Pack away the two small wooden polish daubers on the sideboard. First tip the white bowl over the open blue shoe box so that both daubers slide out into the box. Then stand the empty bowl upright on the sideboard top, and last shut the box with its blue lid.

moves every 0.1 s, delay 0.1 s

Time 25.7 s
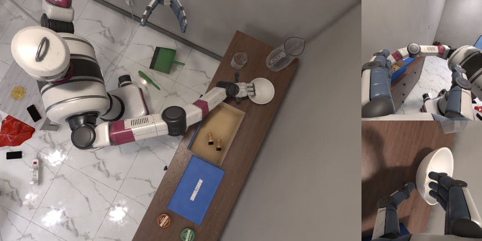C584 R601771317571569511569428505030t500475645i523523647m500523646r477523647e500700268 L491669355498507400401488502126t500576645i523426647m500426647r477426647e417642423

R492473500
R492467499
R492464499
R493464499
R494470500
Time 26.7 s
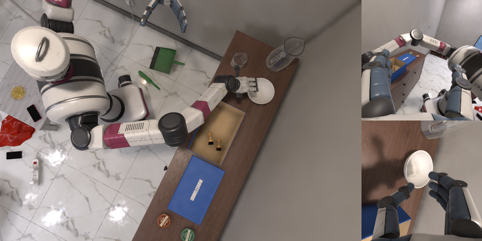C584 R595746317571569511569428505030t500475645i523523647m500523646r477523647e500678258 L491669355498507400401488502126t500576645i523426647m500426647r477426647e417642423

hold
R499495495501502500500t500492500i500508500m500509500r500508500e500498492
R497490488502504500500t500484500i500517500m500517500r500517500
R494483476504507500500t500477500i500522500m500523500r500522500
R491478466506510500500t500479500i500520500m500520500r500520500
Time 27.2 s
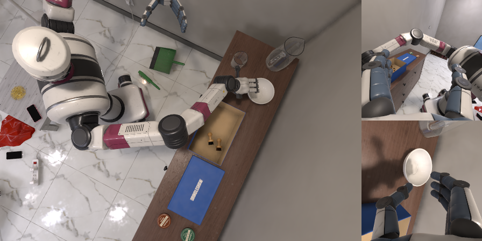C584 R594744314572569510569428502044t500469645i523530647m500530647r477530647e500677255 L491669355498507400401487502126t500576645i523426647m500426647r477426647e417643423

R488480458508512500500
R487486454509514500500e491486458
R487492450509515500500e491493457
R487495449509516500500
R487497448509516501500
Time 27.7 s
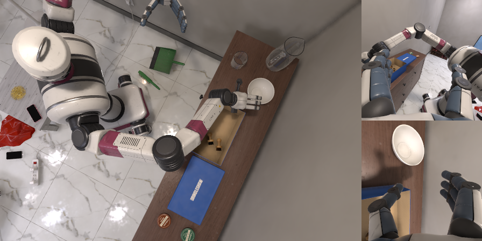C584 R589735292574567504566429476083t500449645i523549647m500550647r477549647e496668235 L491669355498507400401487502126t500576645i523426647m500426647r477426647e416643423

R487497448509516501500
R487496448509516500500
R486496448510516500500
R486496449510516500500e481508461
R487497449509516500500
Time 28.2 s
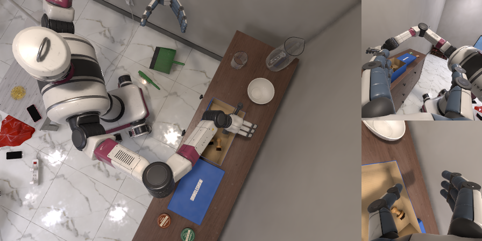C584 R582733264573568494555436446084t500448645i523550647m500550647r477550647e487667213 L491669355497507400401488502126t500576645i523426647m500426647r477426647e416643423

R487496449509516500500
R487496449509516501500
R487496449509516501500
R487496448509516500500
R487496448509516500500
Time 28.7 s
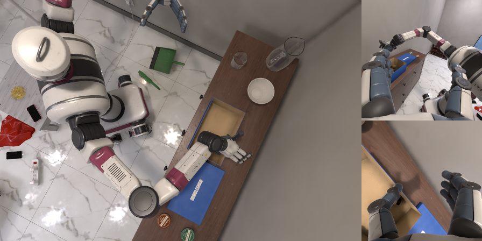C584 R575731237570570486536448422084t500448645i523550647m500550647r477550647e476672194 L491669355497507400401488502126t500576645i523426647m500426647r477426647e416643423

R487496449509516500500
R487496449509516500500
R487496449509516500500
R487496449509516500500
R487496449509516500500
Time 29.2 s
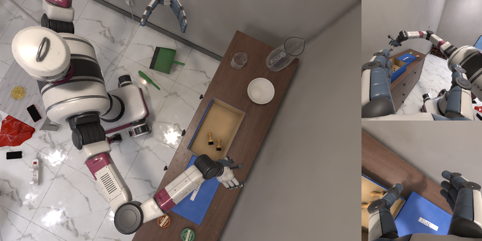C584 R568729209565573479510463408084t500448645i523550647m500550647r477550647e462681181 L491669355497507400401488502126t500576645i523426647m500426647r477426647e416643423

R487495449509516500500
R487495449509516500500
R487496451509515500500
R489496455508514500500
R492497466505511500500
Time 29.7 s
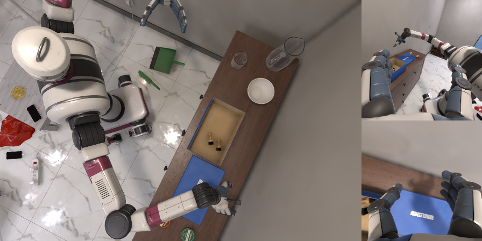C584 R561726182558577475483481403084t500448645i523550647m500550647r477550647e451692174 L491669355498507400401488502126t500576645i523426647m500426647r477426647e416643423

R495498479503507500500
R497499490
hold
R500500500
hold
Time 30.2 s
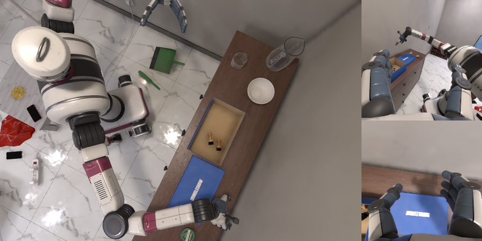C584 R558726171555579473473487405084t500448645i523550647m500550647r477550647e449695173 L491669355498507400401488502126t500576645i523426647m500426647r477426647e416643423

hold
hold
hold
R500501500
hold
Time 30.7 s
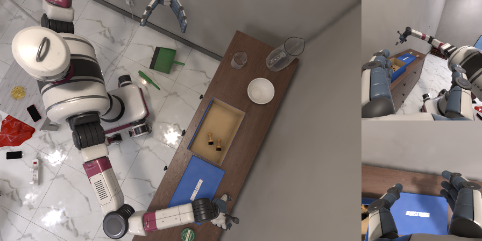C584 R558726171555579473473486405084t500448645i523550647m500550647r477550647e449695173 L491669355498507400401488502126t500576645i523426647m500426647r477426647e416642423

hold
hold
R500502500 L501503500
R501509500e502509500 L502509501500500501500e502513507
R501518500500500501500e503520501 L503517501e503524514
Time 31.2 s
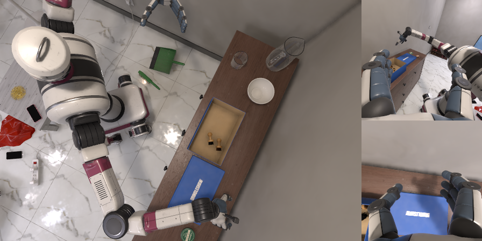C584 R558726171555579473473486405084t500448645i523550647m500550647r477550647e449695173 L491669355498507400401488502126t500576645i523426647m500426647r477426647e417643423

R502526501e504529501 L504525502499500501500e504530517
R502528501499500501500e503530501 L504528501499500501500e505530516
R500526500e503529501 L501525500e505527514
R500520500e503527501 L501520501e503523512
R501517500e503526501 L501518501e503522511
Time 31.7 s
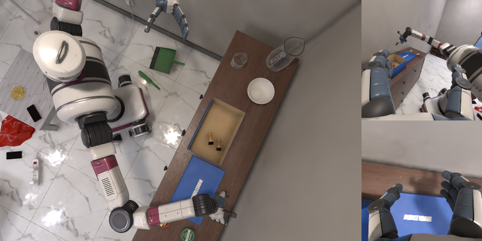C584 R558739172554580472473485405084t500448645i523550647m500550647r477550647e451709173 L492682355497506400401485502126t500576645i523426647m500426647r477426647e419657431

R501520500e503528501 L501519500e503523512
R501521500e503529502 L501520500e503525513
R500518500e503527502 L500518500e502524512
R499518500e503528502 L499518500e502525513
R499520500e502528502 L499519500e502526513
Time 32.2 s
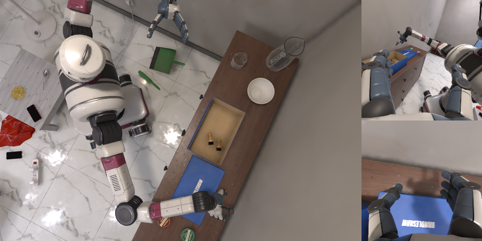C584 R559749172554580472473485405084t500448645i523550647m500550647r477550647e452723174 L493692355498506400401486501126t500576645i523426647m500426647r477426647e421670437

R500519500e502528502 L498519500e501528514
R499517499e501528502 L496517499e500529515
R499512499501500499500e501525502 L496512499501500499500e499527514
R499505499501500498500e500518502 L496505499501500498500e498521510
R498499499e498507500 L496499499e499511505
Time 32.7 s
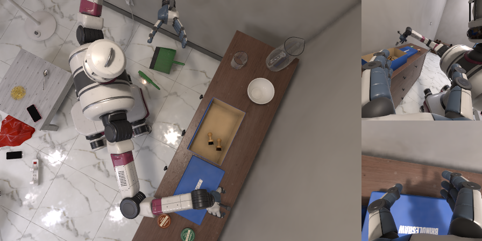C584 R558759171554579473473486405084t500448645i523550647m500550647r477550647e452738175 L492702355498507400401486501126t500576645i523426647m500426647r477426647e421684444

Le499502501
L499499500
L500502500
hold
R501503501 L500503498t500493500i500507500m500507500r500507500
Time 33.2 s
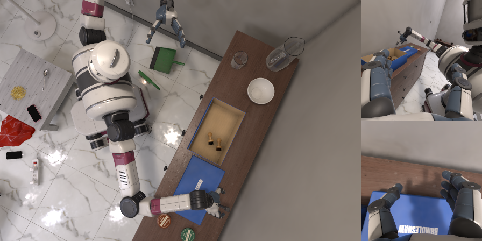C584 R558758171555579473473486405084t500448645i523550647m500550647r477550647e452740175 L490701355498507400401488501126t500576645i523426647m500426647r477426647e420687446

R501505500 L498506493499500503500t500488500i500512500m500512500r500512500e503508504
R502511499e497496499 L498513485498498507500t500489500i500511500m500511500r500511500e507517507
R504518498500501500500e496495499 L496522476498497512500t500491500i500511500m500511500r500511500e511524509
R505523498 L493528467497496516500t500493500i500511500m500511500r500511500e516527509
R506526498 L492530463496496518500t500494500i500510500m500510500r500510500e518528506
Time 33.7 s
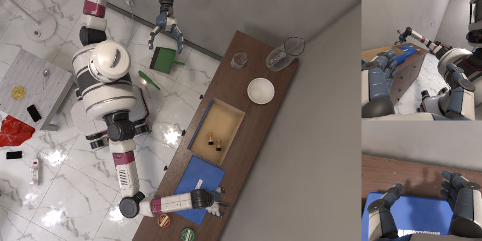C584 R559763171555579472472486405084t500448645i523550647m500550647r477550647e451738175 L490707349499505400403478500106t500563645i523440647m500440647r477440647e423693448

R506528497 L493532462496495518500t500494500i500504500m500504500r500504500e522524501
R506526498 L492532461497495518500t500493499i500503500m500503500r500503500e525521497
R502523499 L491533460497495519500t500499500i500502500m500502500r500502500e529523494
R498519502 L493534461497495519500t500502500i500501500m500501500r500501500
R492511505 L492534461496495518500t500498500
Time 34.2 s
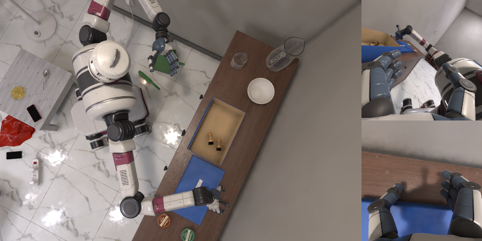C584 R562775170555579472472486405084t500448645i523550647m500550647r477550647e451739175 L486721330506499400413450495089t500555645i523449647m500449647r477449647e436705448

R484505508500499500500 L491533460496495518500t500489500i500505500m500505500r500505500
R480502511500498500500 L492533461497495519500t500497500i500501500m500501500r500501500
R478501513500497500500 L492531463497496518500t500495500i500502500m500502500r500502500
R478500514500497500500 L491530465497496517500t500501499i500498500m500498500r500498500e510602472
R477500515500497500500 L492530465497496517500e500604461
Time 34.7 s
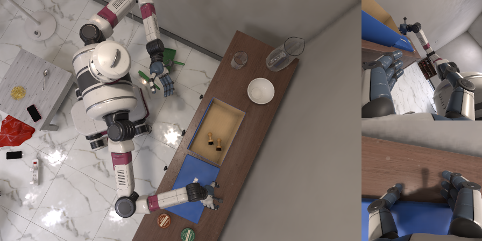C584 R555779174556579473474486405084t500448645i523550647m500550647r477550647e443742174 L483739309515497401436424493082t500551646i523451647m500451647r477451647e452740441

R475501515500497501500 L493531462496495518500e491599451
R474501515501497501500 L493532461496494518500
R474501515501497500500 L493532460496494518500
R475501515500497500500 L492533460496495519500
R475501515500497500500 L492532460496495519500
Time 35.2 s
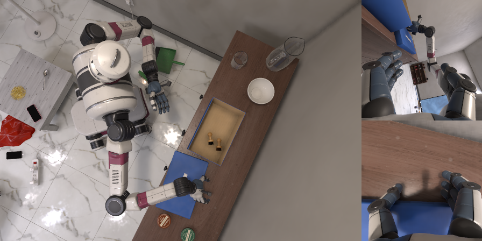C584 R540779183557579477479487403084t500448645i523550647m500550647r477550647e431746175 L479756287525496403467406495084t500552645i523450647m500450647r477450647e447787416

R475500515500497500500r500501499 L492531462497495518500
R475500515500497501500 L492529465497495517500
R479501513501497501500 L494522473498496513500
R485501509501498500500 L496514482499498508500
R493499505 L499507492500499504500
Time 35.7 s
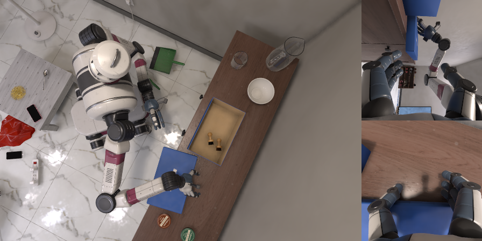C584 R527779190558579480485486402084t500448645i523550647m500550647r477551646e419749178 L475771269533499406497400500084t500552645i523450647m500450647r477450647e431807391

R499497502500499500500 L500503498
R504491499 L500500500
R506484496
R507474496
R505465496
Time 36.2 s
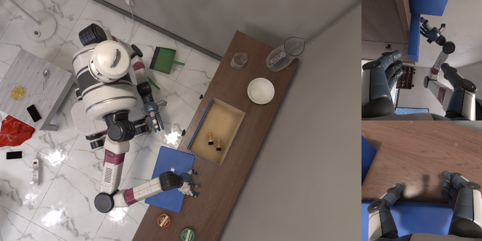C584 R527775191559579481486487402084t500448645i523550647m500550647r477551646e419748177 L475773267534500406500400500084t500552645i523450647m500450647r477450647e429809388

R502457493
R499453489
R497451485
R495451482
R494450479e519492497
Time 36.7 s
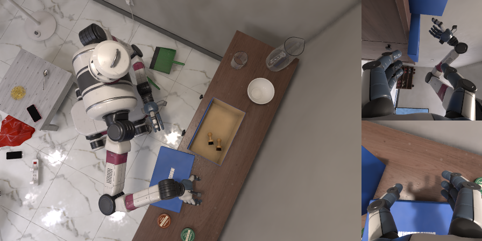C584 R527752186559579481486487402084t500448645i523550647m500550647r477551646e426744175 L475773267534500406500400500084t500552645i523450647m500450647r477450647e429809388

R494450479e523490497
R494450478e518485496
R493450478e517478497 Le498500499
R493452479e521479498
R496457482
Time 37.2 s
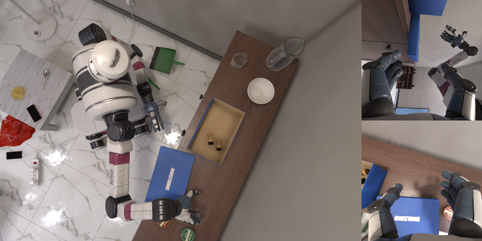C584 R523725175559579482486487402084t500448645i523550647m500550647r477551646e436737174 L475773267534500406500400500084t500552645i523450647m500450647r477450647e429808388

R497466486
R497477490
R499490495
hold
R500500500
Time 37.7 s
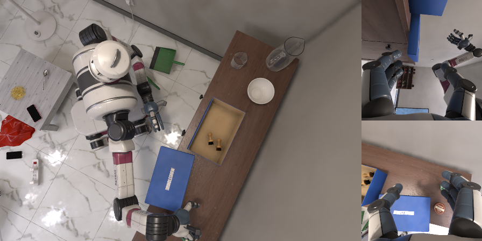C584 R522710168559579481486487402084t500448645i523550647m500550647r477551646e445731174 L475773267534500406500400500084t500552645i523450647m500450647r477450647e429809387

hold
hold
Le511493507
Le521487513
Le525485515
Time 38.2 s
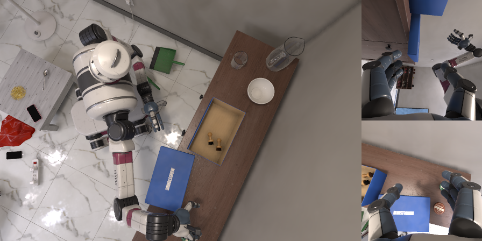C584 R522710168559579481486487402084t500448645i523550647m500550647r477551646e445731174 L475773267534500406500400500084t500552645i523450647m500450647r477450647e430808388

Le524485513
L501501499e520488509
L501502494498500499500e509496500
L501504487496500499500e497504490
L503508480494500498500e488510480
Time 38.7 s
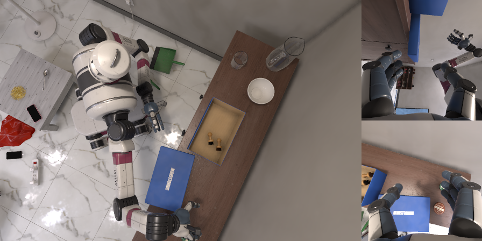C584 R522710168559579481486487402084t500448645i523550647m500550647r477551646e445731174 L475774266534499406500400501084t500552645i523450647m500450647r477450647e440803393

L504511474493499497500e485513473
L505511470492499497500e485512469
L506509470493499497500e488509468
L506506473495500498500e494504471
L507503475e500501474
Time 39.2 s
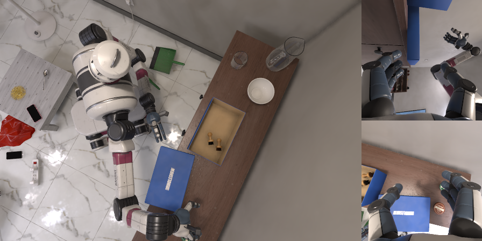C584 R522710168559579481486487402084t500448645i523550647m500550647r477551646e445731174 L478778252534485407495401514084t500552645i523450647m500450647r477450647e434808379

L508501477499500500500e504498476
L508500478e506497478
L508500478e506495478
L508499478e506495478
L507498480e505495480
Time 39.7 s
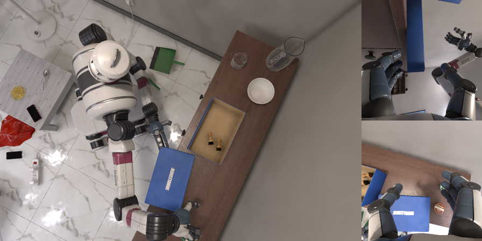C584 R522710168559579481486487402084t500448645i523550647m500550647r477551646e445731174 L482779239534482408494402517084t500552645i523450647m500450647r477450647e436807366

L506497483e505495483
L505495488e505495488
L503494493e504497493
L501495497e502498496
L500497499e501499499
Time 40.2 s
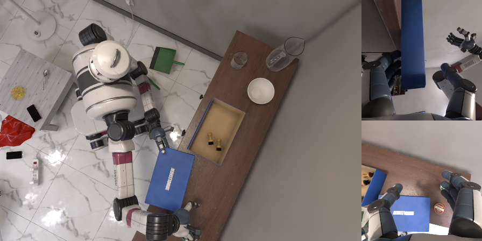C584 R522710168559579481486487402084t500448645i523550647m500550647r477551646e445731174 L485777231534482408494402517084t500552645i523450647m500450647r477450647e439804358

Le501499499
hold
R500500500
hold
Lt500484500i500514500m500509500r500514500
